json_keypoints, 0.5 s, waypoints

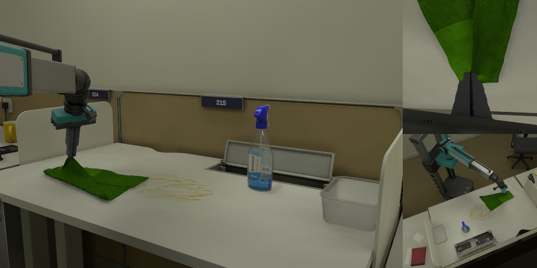R 869 -171 78, 40 16 -90, -48 87 -6, 2. Camera -429 -334 372, 96 -21 -18, -21 -98 0
{"arm": {"points": [821.1, -190.9, 186.0, 874.3, -181.0, 78.4, 863.8, -161.9, 77.2]}}

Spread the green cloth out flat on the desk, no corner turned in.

{"arm": {"points": [776.7, -120.9, 210.8, 825.6, -110.7, 101.3, 810.8, -97.7, 97.7]}}
